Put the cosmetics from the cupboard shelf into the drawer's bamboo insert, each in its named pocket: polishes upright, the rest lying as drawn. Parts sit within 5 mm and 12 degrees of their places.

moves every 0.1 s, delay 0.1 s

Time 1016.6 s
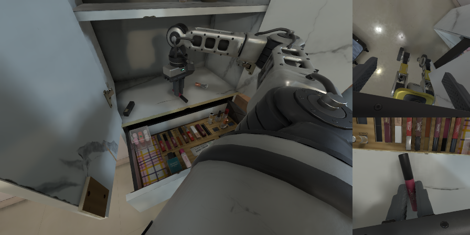C545 R502581365503600498428501431015e569530342 L407516255501600501557498582110e403487187 E450545

R495504471501456502500
R495506472501455502500
R495509473501455501500
R495511474502455501500
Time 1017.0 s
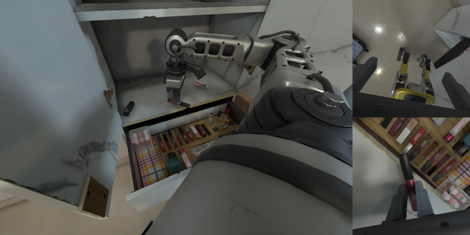C545 R500582354501600501478501402015e571531340 L407516255501600501557498582110e403487187 E450545

R495514475503455500500
R495516477504456500500e499498501 Le501500500
R494520480504456499500
R493522484504455499500
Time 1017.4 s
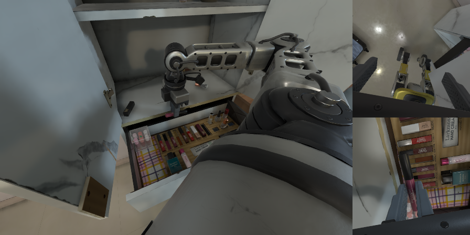C545 R498588342498600506551506414015e571531340 L407516255501600501557498582110e403487187 E450545

R494526486504455497500
R493528489505456497500
R491533491506456497500
R490537493506457496500e480504510
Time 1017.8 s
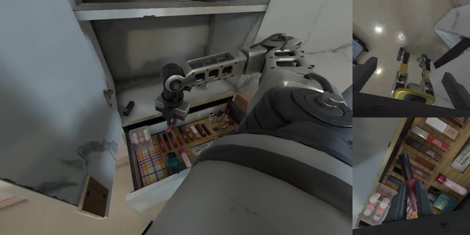C545 R495599336496599510593507465015e567532342 L407516255501600501557498582110e403486187 E450545

R491538496505460496500e477505509
R491536498504465496500e477506508
R493529499503474497500e484507506
R496519500502483498500e489503504
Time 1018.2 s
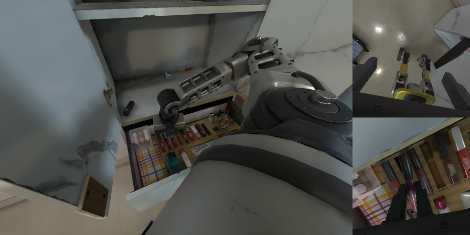C545 R491615334494599515597502524015e558534346 L407516255501600501557498582110e403486187 E450545

R498509501501492499500
hold
R500500500
hold
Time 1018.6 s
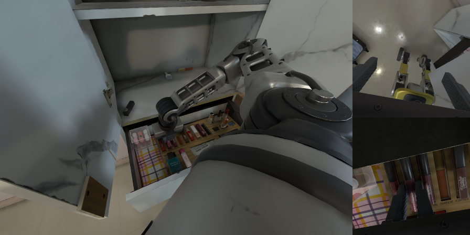C545 R489620334494599516592499539015e554535347 L407516255501600501557498582110e403486187 E450545

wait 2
R500503500
R499507500
R499508500
R500506500500500500503
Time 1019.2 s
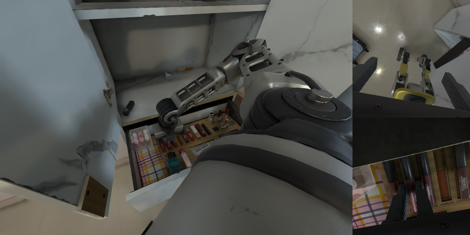C545 R489621334494599516592500539015e554536347 L407516255501600501557498582110e403486187 E450545

hold
hold
hold
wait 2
R500494500
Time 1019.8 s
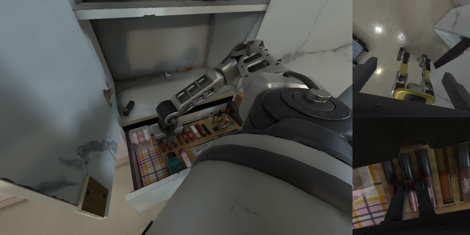C545 R489623334494599516592500539018e553536348 L407516255501600501557498582110e403486187 E450545

R500487499
R498476498498502500500
R496465497494504500515
R490454495489507500500
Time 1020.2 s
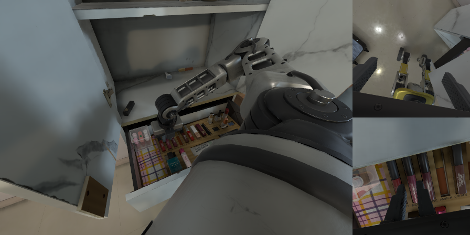C545 R489615333494599514593501537018e555535347 L407516255501600501557498582110e403486187 E450545

R484448495483510499500
R477447500479512498500
R472450505477512498500
R467456512476513498500e473486506
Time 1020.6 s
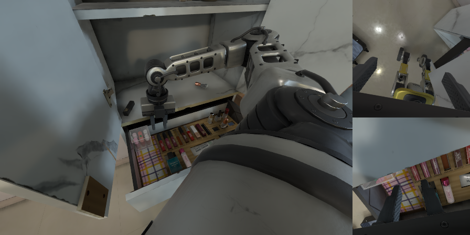C545 R481593332495599489597507521033e556529347 L407516255501600501557498582110e403486187 E450545

R462464519476513497500
R458474524477512496500
R458485526477511496500
R461495525480510497500
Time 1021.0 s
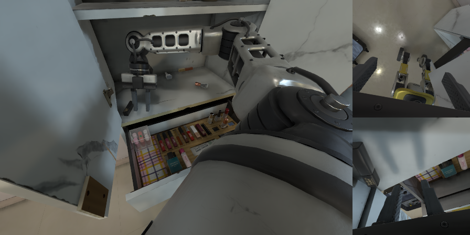C545 R465579341495590456600506501033e541525350 L407516255501600501557498582110e403486187 E450545

R466502522483508497500
R475505515488505498500
R485505509493503498500
R493503505
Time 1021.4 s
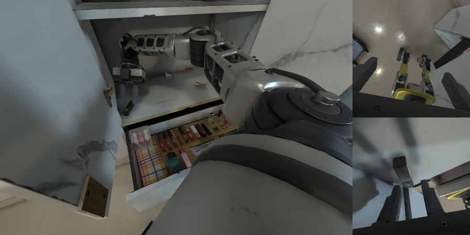C545 R452579349493578437600501490033e520530349 L407516255501600501557498582110e403486187 E450545

hold
hold
R501501500500500500500
R500502500
R500506500
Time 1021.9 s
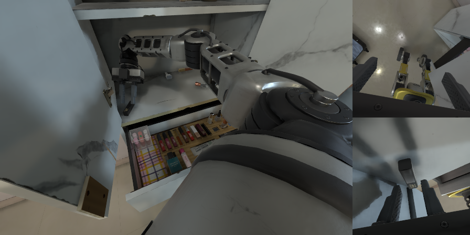C545 R451580349493577436599500489033e517531349 L407516255501600501557498582110e403486187 E450545

R500509501
R500510501
R500508500500499500500
R500505500
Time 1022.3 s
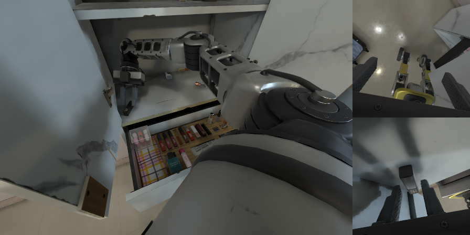C545 R451583350493577436599500489033e516532348 L407516255501600501557498582110e403486187 E450545

R500502500500500500500
hold
R500500500500500500482
hold
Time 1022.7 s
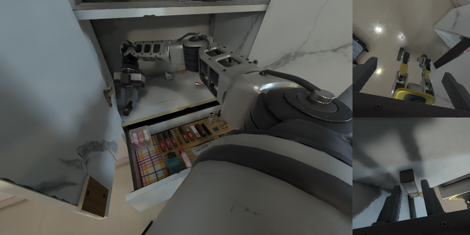C545 R451584350494577436600500490033e516533348 L407516255501600501557498582110e403486187 E450545

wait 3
R500500500500500500495
hold
hold
R500493500
R501485500
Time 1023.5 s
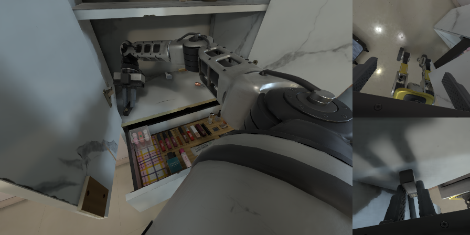C545 R451584350494577436600500490019e516533348 L407516255501600501557498582110e403486187 E450545

R505482502500501500500
R510485504499503501500e513491503
R523493509499506501500
R536502515499508500500
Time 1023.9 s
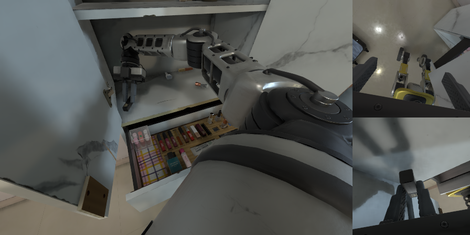C545 R453578350492576436599500488019e519530349 L407516255501600501557498582110e403486187 E450545

R543508518499509500500
R543509517500509500500
R534507513501508499500
R522505508501505499500
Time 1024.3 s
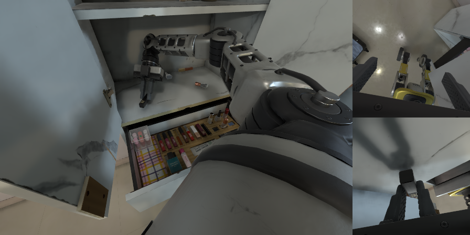C545 R469580357483576437597501475019e537530350 L407516255501600501557498582110e403486187 E450545

R510503504500502499500
hold
R500500500
hold
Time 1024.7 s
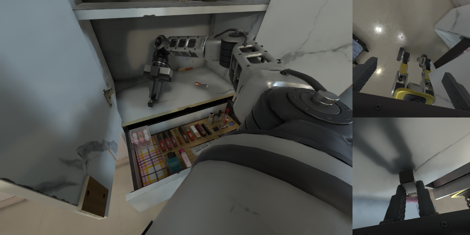C545 R475582360481576438596500471019e543531350 L407516255501600501557498582110e403486187 E450545

R500500500
R500503500
R500505500
R500506500
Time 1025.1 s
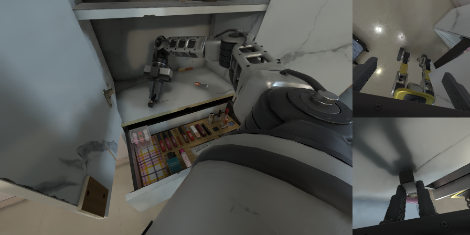C545 R475582360481576438596500471019e543531350 L407516255501600501557498582110e403486187 E450545

R500505500500500500515
hold
hold
hold
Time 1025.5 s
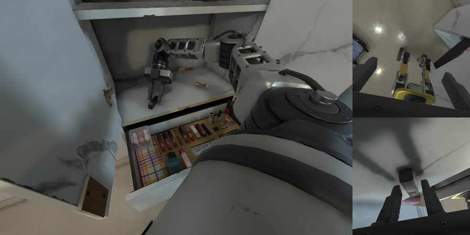C545 R475584360481576438596500471034e543532350 L407516255501600501557498582110e403486187 E450545

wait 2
R500500500508500498500
R500499500517500495500
R500499499528500492500e514484497
R500500499536500489500
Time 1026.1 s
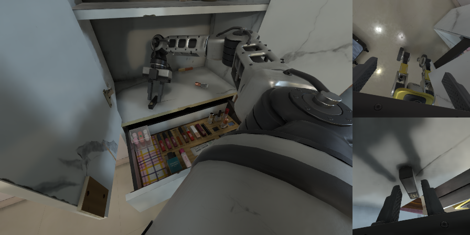C545 R475584359484584448596500471034e545530349 L407516255501600501557498582110e403486187 E450545

R499500500539500488500
R499501500537500489500
R499502500528499492500
R499501500519499495500e493491500
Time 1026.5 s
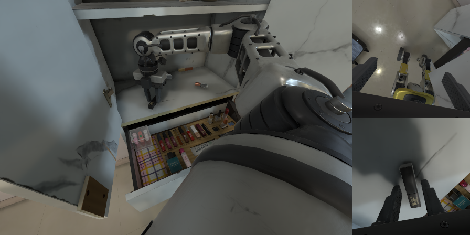C545 R475584359501600505596500471034e547523349 L407515255501600501557498582110e403486187 E450545

R500501501509500498500
hold
R500500500500500500500
hold
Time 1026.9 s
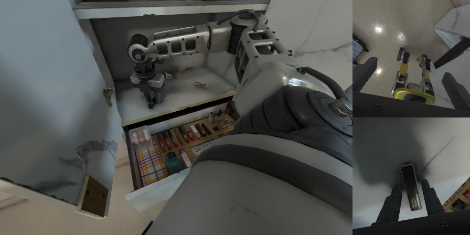C545 R475584359504598517596501472034e545521349 L407515255501600501557498582110e403486187 E450545

hold
R500502500500502499500
R501503500500503499483
hold
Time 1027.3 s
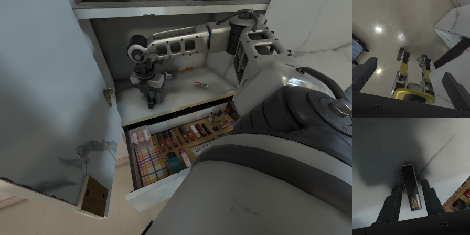C545 R475585359505598517595500470033e544521349 L407515255501600501557498582110e403486187 E450545

R500501500500501500500
hold
hold
hold
R500493500
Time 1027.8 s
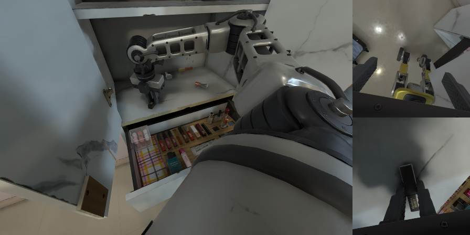C545 R475585359506598517595500469019e544521349 L407515255501600501557498582110e403486187 E450545

R501486499
R508484497501498501500
R517487494501495501500
R532493490501491501500
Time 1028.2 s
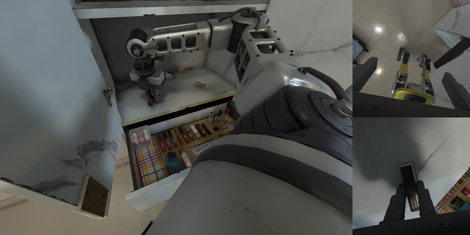C545 R477580359505598517595501470019e546520348 L407515255501600501557498582110e404486187 E450545

R546500485501487500500
R556503481500484499500
R559503480498484499500
R560508480498484498500
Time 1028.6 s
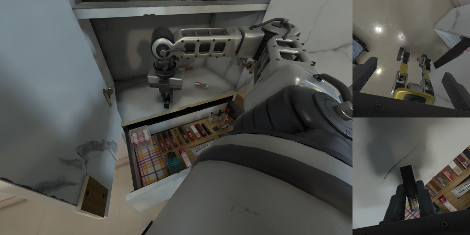C545 R494579353501598519599502488019e566526342 L407515255501600501557498582110e403486187 E450545

R558516483498484498500
R552529490499484499500e550532447
R546540498499484499500e541528446
R538547506499485499500
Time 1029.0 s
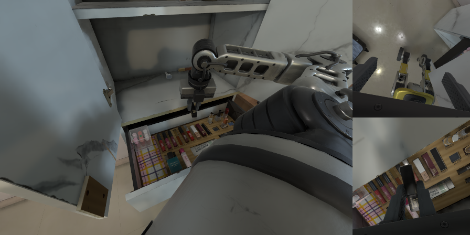C545 R519586346498599517599500511019e591540323 L407515255501600501557498582110e403486187 E450545

R531551512500487499500
R525551514501488500500e510502480
R521546514501490500500e505502489
R515535511501493500500
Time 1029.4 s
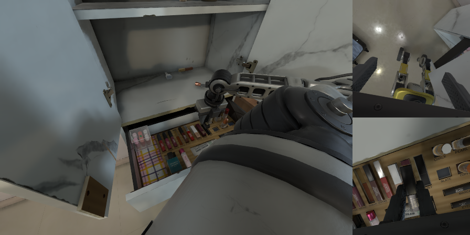C545 R533608350495599516595500531019e599544308 L407516255501600501557498582110e403486187 E450545

R509522507501495500500
R504511503
hold
hold
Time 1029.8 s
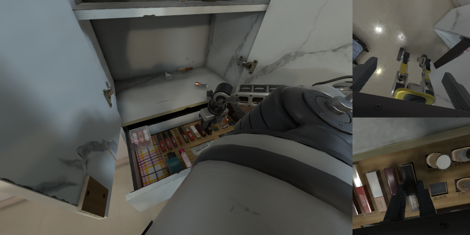C545 R538619353493598516592500539019e600544307 L407516255501600501557498582110e403486187 E450545

hold
hold
R499504500e498493506
R499509501e497491509
R500509501e498493507
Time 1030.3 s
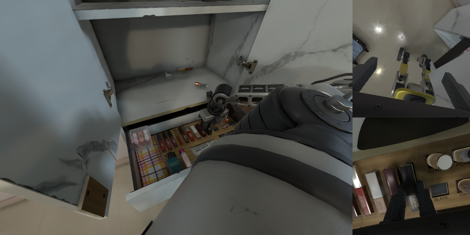C545 R537620353493598516592500539019e599543308 L407516255501600501557498582110e403486187 E450545

R500507500500500500503e498496505
Re499496503
hold
hold
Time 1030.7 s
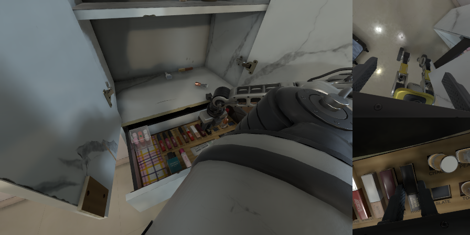C545 R537623354493598516592500539022e599541311 L407516255501600501557498582110e403486187 E450545

hold
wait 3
R500494500
R500487500500501500500
R501476500499507500500
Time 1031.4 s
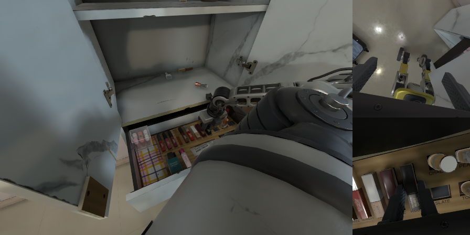C545 R537622354493598516592500539022e599541311 L407516255501600501557498582110e403486187 E450545

R501466500497514501512e504504491
R501456501495526501500e502506495
R502450503494536500500e498503504
R502450507494541499500e494500513
